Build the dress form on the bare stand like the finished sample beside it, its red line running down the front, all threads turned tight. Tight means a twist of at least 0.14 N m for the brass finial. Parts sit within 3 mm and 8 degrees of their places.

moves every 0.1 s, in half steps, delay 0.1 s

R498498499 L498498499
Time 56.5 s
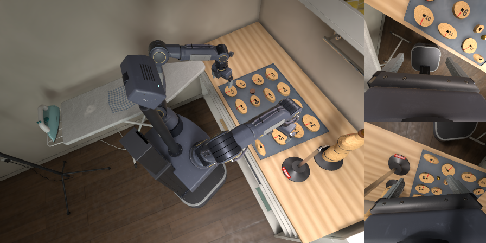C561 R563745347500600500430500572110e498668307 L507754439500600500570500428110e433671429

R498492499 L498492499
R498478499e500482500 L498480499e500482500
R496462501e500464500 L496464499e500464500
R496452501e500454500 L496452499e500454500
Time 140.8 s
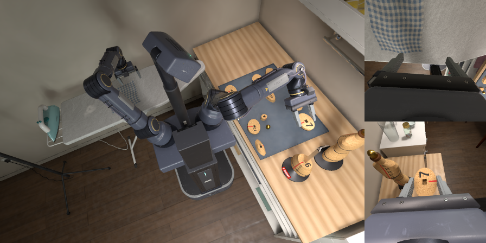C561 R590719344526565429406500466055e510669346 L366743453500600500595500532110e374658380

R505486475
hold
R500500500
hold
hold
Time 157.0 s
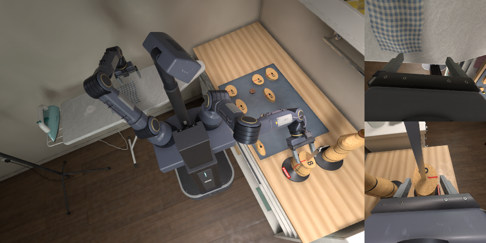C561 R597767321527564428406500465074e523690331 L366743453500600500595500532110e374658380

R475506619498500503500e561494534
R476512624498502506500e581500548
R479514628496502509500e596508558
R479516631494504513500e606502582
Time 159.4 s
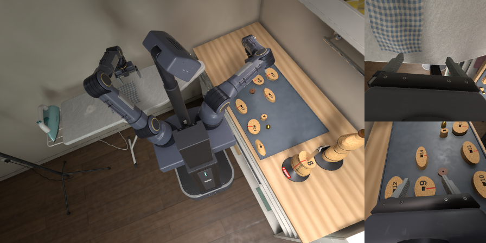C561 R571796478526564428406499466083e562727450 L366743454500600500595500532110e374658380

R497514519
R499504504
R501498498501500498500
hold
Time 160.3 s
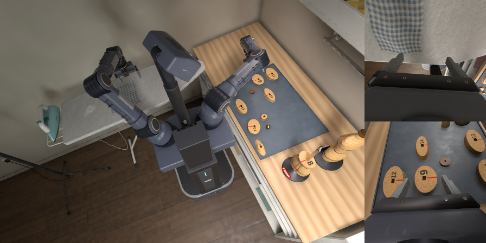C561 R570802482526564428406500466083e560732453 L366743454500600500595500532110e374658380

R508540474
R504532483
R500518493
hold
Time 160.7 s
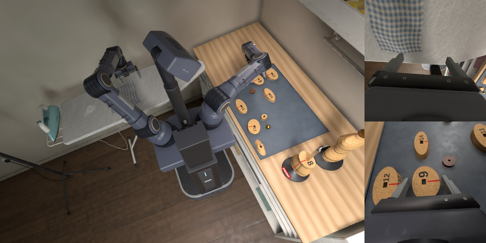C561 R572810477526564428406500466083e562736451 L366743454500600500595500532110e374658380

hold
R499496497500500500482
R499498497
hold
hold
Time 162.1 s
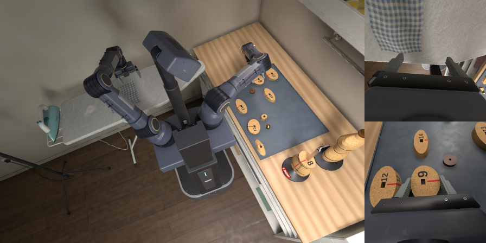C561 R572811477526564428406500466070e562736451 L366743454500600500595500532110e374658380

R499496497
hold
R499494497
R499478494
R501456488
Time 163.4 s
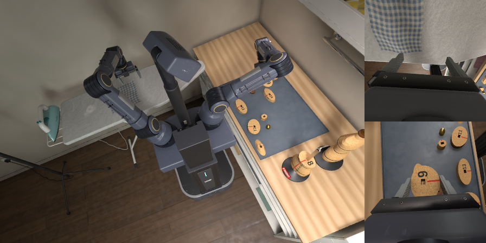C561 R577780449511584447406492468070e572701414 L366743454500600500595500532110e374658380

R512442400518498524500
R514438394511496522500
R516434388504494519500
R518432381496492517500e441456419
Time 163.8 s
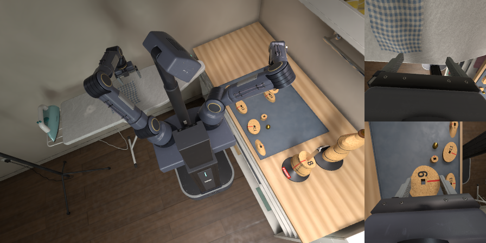C561 R580768429498591458409481464070e563684387 L366743454500600500595500532110e374658380

R516430376486490510500e440460432
R516432376481490504500e439462447
R516434383478492497500e439462458
R516434388477494492500e438466463
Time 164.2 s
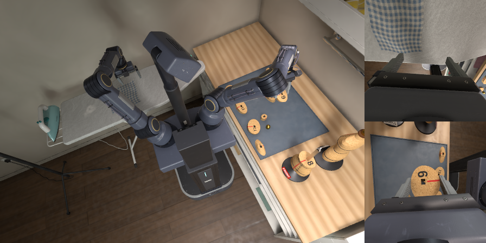C561 R584754403496586449413472460070e550675372 L366743454500600500595500532110e374658380

R516434390477496484500e435470463
R516434390477498477500e423466472
R515432389479502471500e414466473
R514430391482502466500
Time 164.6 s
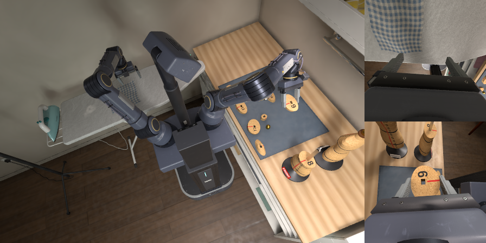C561 R587740381508577436410478462070e536668364 L366743453500600500595500532110e374658380

R510428389486504467500
R511426384488504468500
R507432389492502476500e428514442
R504442401494502484500e440518450
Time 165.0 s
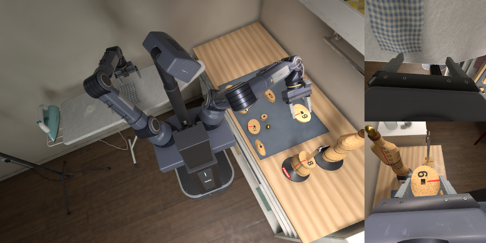C561 R590725357523567429406496465070e518666354 L366743453500600500595500532110e374658380

R501456421e456516465
R500470442
R500486471498500499500
R500494490
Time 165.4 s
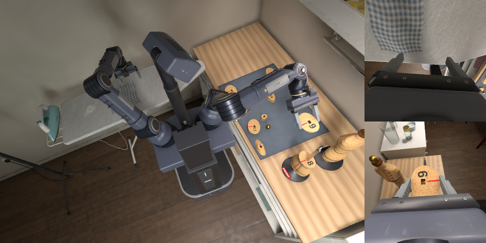C561 R590716342526565428406500466070e508670346 L366743453500600500595500532110e374658380

hold
R500500500
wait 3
R502502501
hold
hold
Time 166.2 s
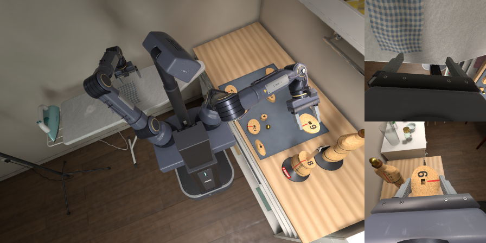C561 R590716342526564428406500466070e507670345 L366743453500600500595500532110e374658380

hold
R506500480
R512500457
R521502430e497518476
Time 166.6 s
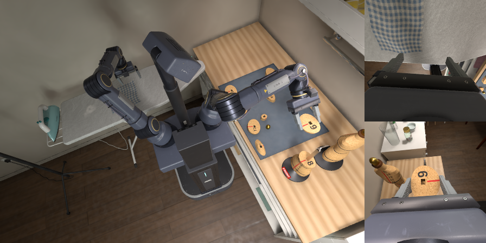C561 R591717341526564428406500466070e508670345 L366743453500600500595500532110e374658380

R526506411e499526470
R529510411e500526471
R523514424e502522475
R514518451
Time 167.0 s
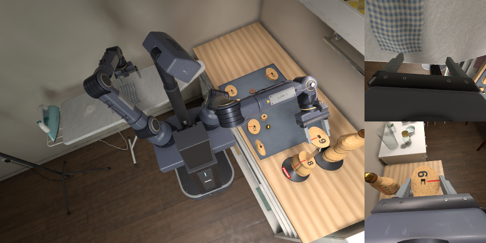C561 R596718324526564428406500466070e507674340 L366743453500600500595500532110e374658380

R507524476
R503526492
R501526498
R500526500
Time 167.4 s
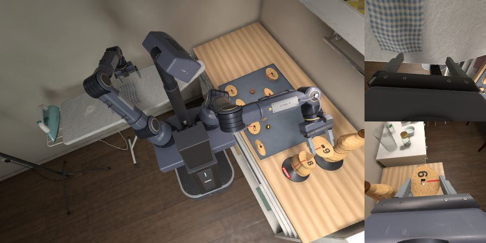C561 R598723317526564428406500466070e508677337 L366743453500600500595500532110e374658380

R499528502
R499530502
R500534500
R500554500e511522483
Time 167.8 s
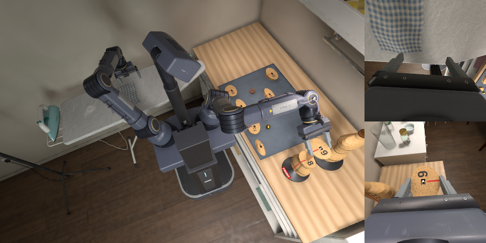C561 R598729317526564428406500466070e509678336 L366743453500600500595500532110e374658380

R500576500e517530478
R500596500e526536476
R500602500e530538477
R499596502e529538479
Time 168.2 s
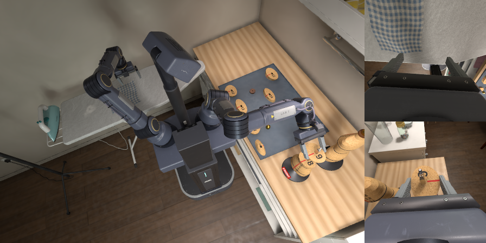C561 R598744317526564428406500466070e513684332 L366743453500600500595500532110e374658380

R499584502e527536482
R499558502e519528486
R500532500500500500513
R498514499
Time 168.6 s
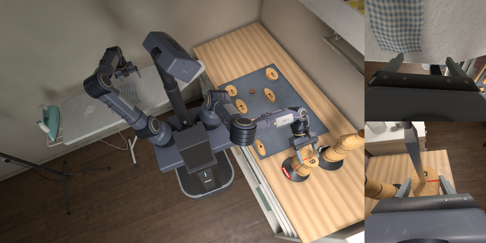C561 R598761317526564428406500466070e519691329 L366743453500600500595500532110e374658380

hold
hold
hold
hold
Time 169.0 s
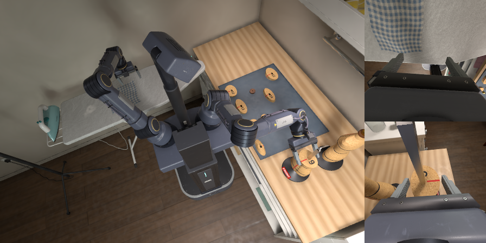C561 R598763317526564428406500466083e519692328 L366743453500600500595500532110e374658380

hold
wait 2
R494498520
R484498542500500500505
R472500573e514486515
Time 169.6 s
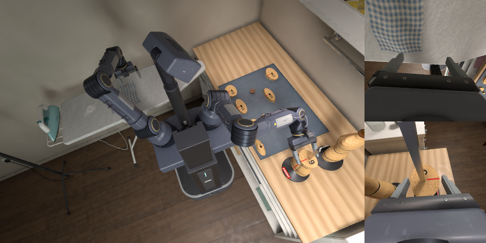C561 R597763320526564428406500466083e520692329 L366743453500600500595500532110e374658380

R464504592e526488518
R456508611498500503500e546488529
R451512614496500507500e565488539
R448516619494500513500e583492552
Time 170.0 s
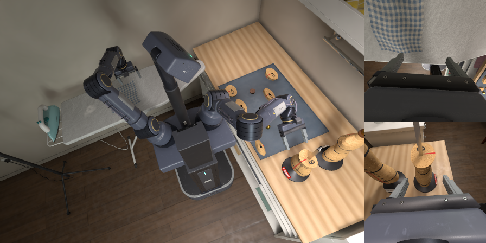C561 R589764340526563427406498466088e525689333 L366743453500600500595500532110e374658380

R445518620493502514500e596478582
R444520619492502516500e597464617
R442520618492500516500e589464635
R441522619494500515500e580476639
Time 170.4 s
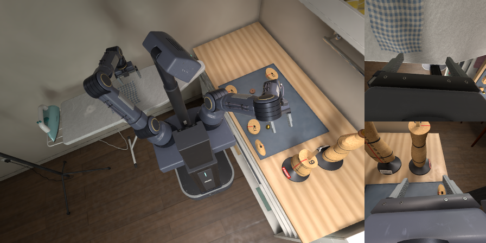C561 R578769365519561423407487466088e544684349 L366743453500600500595500532110e374658380

R440522617497500512500e569496629
R439524618499500512500e565516619
R438526617503500509500e556526613
R439526615506500506500e549532610
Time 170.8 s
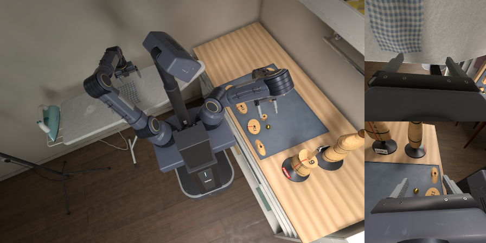C561 R565774390515561422409478466088e559683377 L366743454500600500595500532110e374658380

R437526614505500503500e539536613
R435528618506500499500e537552617
R436528616508500496500
R436530612508502491500e516560619
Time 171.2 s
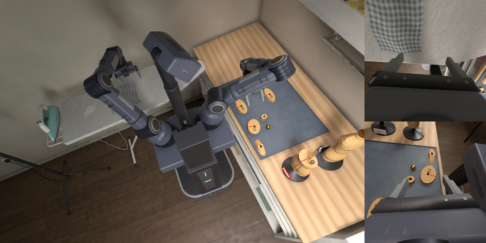C561 R552779414515563424409479464088e568691401 L366743454500600500595500532110e374658380

R435532613506502487500e494548634
R434534612506502485500e481552635
R433536609507502483500
R437538604506500485500
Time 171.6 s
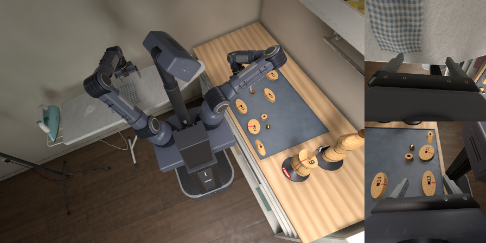C561 R538786438520564426407489465088e568703428 L366743454500600500595500532110e374658380

R437542604505500486500
R440544595503500488500
R447544582
R461536558
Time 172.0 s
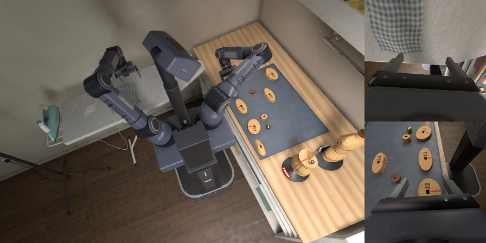C561 R526795459526564428406499465088e559718451 L366743454500600500595500532110e374658380

R474526538503500499500
R488514518
hold
hold
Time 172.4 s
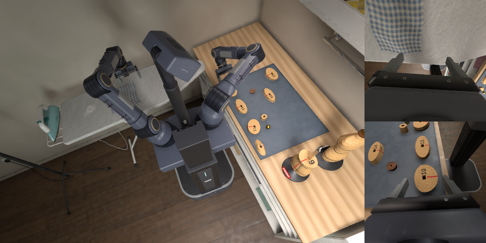C561 R521800467527564428406500465088e553726459 L366743454500600500595500532110e374657380

hold
hold
hold
R499496497
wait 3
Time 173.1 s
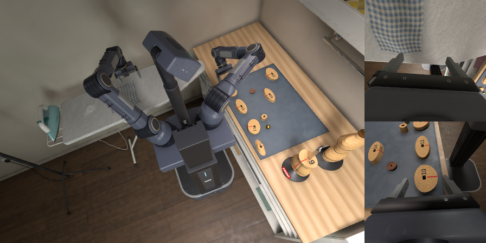C561 R521800466527564428406500465088e553725459 L366743454500600500595500532110e374657380

R505508486
R508520474
R511534466
R512540467
R508542474
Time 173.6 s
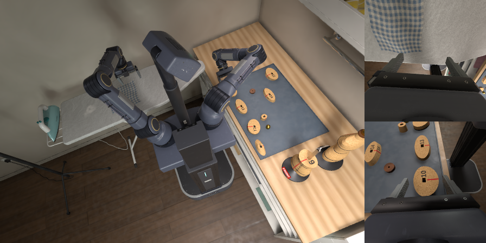C561 R522804462527564428406500465088e555727457 L366743454500600500595500532110e374657380

R506534485
R500518493
hold
hold
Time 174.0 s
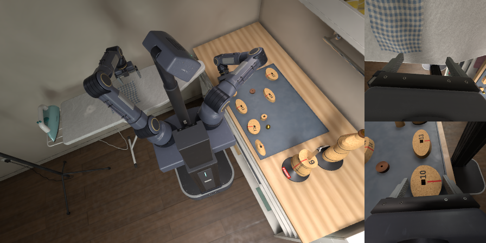C561 R524811459527564428406500465088e557731456 L366743454500600500595500532110e374658380

R501498498500500500483
hold
hold
R498500499
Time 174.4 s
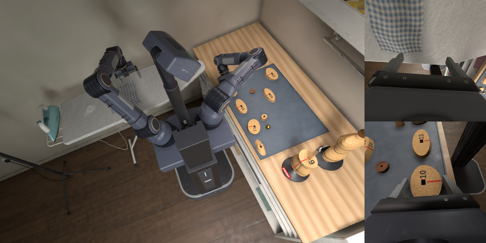C561 R524811459527564428406500465088e557731456 L366743454500600500595500532110e374658380

hold
hold
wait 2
R501480496
R507458490
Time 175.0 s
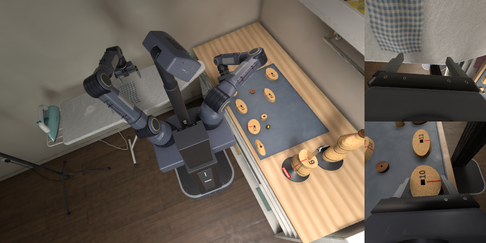C561 R524811459527564428406500465076e557731456 L366743454500600500595500532110e374658380

R521434473502500501500
R534420453502500504500e533422445
R549418434504500508500e539406418
R558422421507500512500
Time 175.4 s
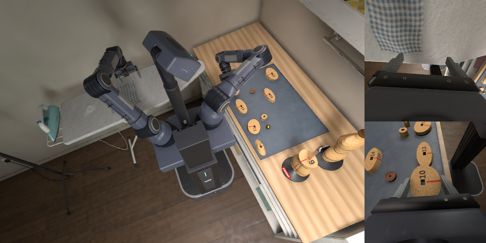C561 R528799454526566429406499465076e561720449 L366743454500600500595500532110e374658380

R563432414509500518500
R563438410510500524500
R561444411509500526500
R557448413506502523500
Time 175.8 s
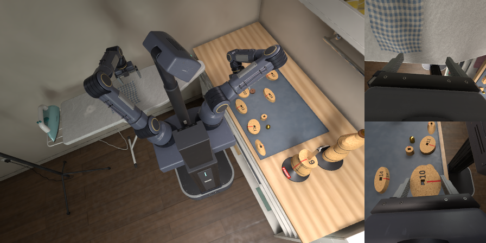C561 R541784437517573434407490464076e568698422 L366743454500600500595500532110e374658380

R556446410501502520500
R554446409497502519500
R555442404490502518500
R557438401485504514500
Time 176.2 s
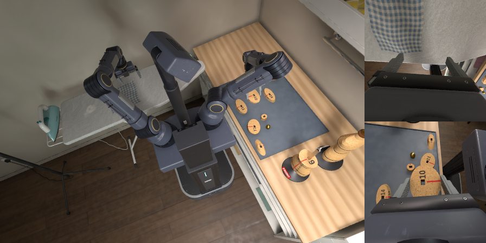C561 R553773418505576436410476465076e560680395 L366743454500600500595500532110e374658380

R558432397483504508500
R556430396482502502500
R555428397483500496500e434458462
R551426399485500490500e437468455
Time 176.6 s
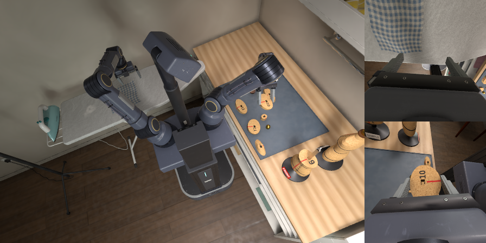C561 R565760398498569428411466470076e546669383 L366743454500600500595500532110e374658380

R548428404488500485500e439480440
R547428406495498479500e442494422
R546426408501496474500e435506403
R543422404504494469500e414502410
